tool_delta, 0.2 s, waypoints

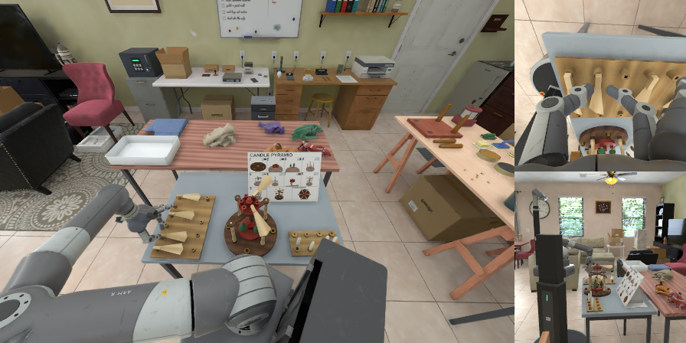R -450 784 410, 21 98 7, 2 -7 100, 20, tips 0 -23 176, 30 124 157, 0 20 178, -30 125 157. Base. Head -61 44. Camera 862, 0 70 72, 100 0 0

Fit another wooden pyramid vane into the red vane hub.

R503499513501500500495t500504500i500500500m500496500r500500499 B500500500
